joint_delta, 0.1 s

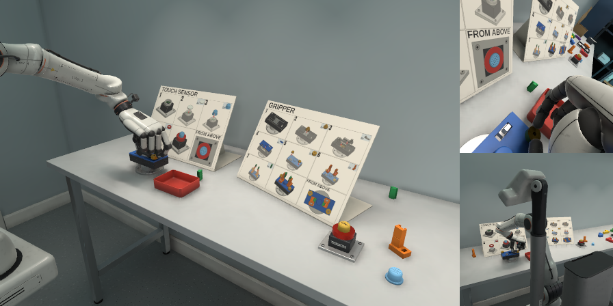R joints -6 14 101 -67 84 83, 608 -92 69, 1 -6 -100, 10 -99 6, 7, tips 21 45 154, 29 84 156, 9 64 89, -15 61 80, -31 60 73. Torso joints 339. Base. Camera -186 -874 521, 80 47 -37, 50 -87 -1

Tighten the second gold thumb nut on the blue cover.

R500502496501503500499t499499500m500500500r500500500l500500500 B500500500
